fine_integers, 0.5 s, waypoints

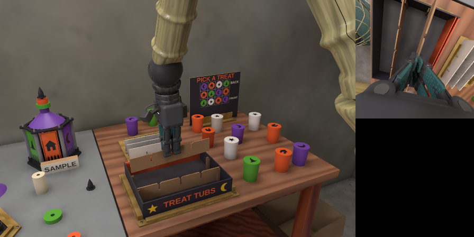R 509 -521 909, -3 -2 -100, 64 -77 0, 2. Base. Camera 288 124 1302, 27 -87 -40, -96 -29 -1
50926,-52125,90909,29408,10724,-589,213,0,0,0

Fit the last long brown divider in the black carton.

50917,-52131,90363,29397,10730,-578,0,-33,0,-2
